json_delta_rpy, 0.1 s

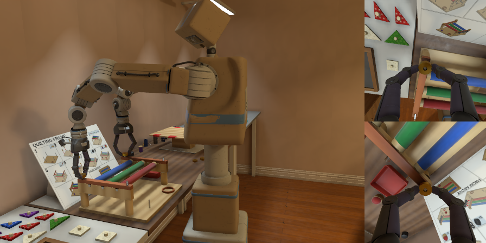R 453 -80 150, 0 1 -100, 80 60 0, 21, tips 0 -19 145, 0 19 146. L 497 217 149, 0 0 -100, 7 -100 0, 22, tips 0 19 146, 0 -19 146. Base. Camera -154 1195 548, 24 -95 -18, -97 -24 -3

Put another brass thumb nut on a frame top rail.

{"right": {"position": {"x": 0.2, "y": 1.2, "z": -0.1}, "rotation": {"roll": 0.4, "pitch": -0.1, "yaw": -13.1}, "grip": 0.05}, "left": {"rotation": {"roll": 0.0, "pitch": -0.5, "yaw": -12.4}, "grip": 0.06}}
